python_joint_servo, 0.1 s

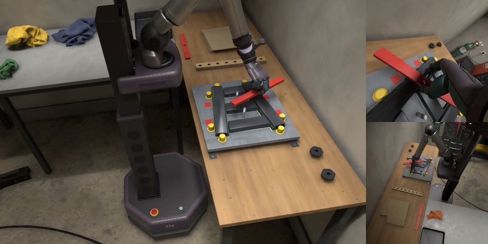R joints 9 43 14 117 90 -42 -35, 488 -72 969, 0 0 -100, 46 -89 0, 24, tips 16 27 124, 23 66 126, 6 65 125, -10 43 56, -22 42 50. Torso joints 829. Base. Camera 48 -1070 1804, 6 71 -70, 99 -14 -6
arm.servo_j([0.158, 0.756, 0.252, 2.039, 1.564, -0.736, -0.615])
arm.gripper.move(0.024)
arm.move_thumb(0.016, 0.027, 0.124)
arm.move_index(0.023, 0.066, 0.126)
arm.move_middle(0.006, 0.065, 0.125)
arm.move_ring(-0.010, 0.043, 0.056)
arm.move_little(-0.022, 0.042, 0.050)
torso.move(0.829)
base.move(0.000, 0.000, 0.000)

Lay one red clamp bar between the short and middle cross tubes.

arm.servo_j([0.124, 0.748, 0.277, 2.065, 1.678, -0.812, -0.544])
arm.gripper.move(0.009)
arm.move_thumb(0.019, 0.062, 0.109)
arm.move_index(0.021, 0.046, 0.118)
arm.move_middle(0.005, 0.048, 0.117)
arm.move_little(-0.021, 0.042, 0.050)
